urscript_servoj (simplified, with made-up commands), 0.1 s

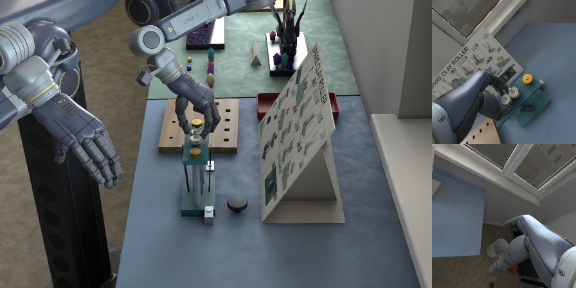R joints 93 93 -40 90 95 -103 1, 362 -471 386, 0 0 -100, 100 0 0, 96, tips 15 -12 123, 21 106 124, 4 106 125, -13 107 122, -28 104 102. L joints -1 106 -93 118 74 -102 129, 330 -28 185, 0 -3 -100, -98 -19 0, 27, tips 14 -24 124, 25 -66 126, 6 -67 125, -10 -43 56, -22 -42 51. Torso joints 544. Base. Camera 1014 -1256 1100, -38 73 -56, 90 44 -3
right: servoj([1.6250, 1.6313, -0.7013, 1.5764, 1.6555, -1.7921, 0.0178])
right: rq_move(0)
right: set_thumb([0.015, -0.012, 0.123])
right: set_index([0.021, 0.106, 0.124])
right: set_middle([0.004, 0.106, 0.125])
right: set_ring([-0.013, 0.107, 0.122])
right: set_little([-0.028, 0.104, 0.102])
left: servoj([-0.0254, 1.8586, -1.6249, 2.0595, 1.2873, -1.7859, 2.2520])
left: rq_move(182)
left: set_thumb([0.014, -0.024, 0.124])
left: set_index([0.025, -0.066, 0.126])
left: set_middle([0.006, -0.067, 0.125])
left: set_ring([-0.010, -0.043, 0.056])
left: set_little([-0.022, -0.042, 0.051])
set_torso([0.544])
set_base([0.000, 0.000, 0.0000])

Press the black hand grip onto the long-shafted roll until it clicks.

left: servoj([-0.0244, 1.8585, -1.6235, 2.0595, 1.2877, -1.7862, 2.2513])
left: rq_move(171)
left: set_index([0.025, -0.071, 0.126])
left: set_middle([0.006, -0.069, 0.125])
left: set_ring([-0.010, -0.041, 0.059])
left: set_little([-0.022, -0.040, 0.055])
set_base([0.000, 0.000, 0.0002])
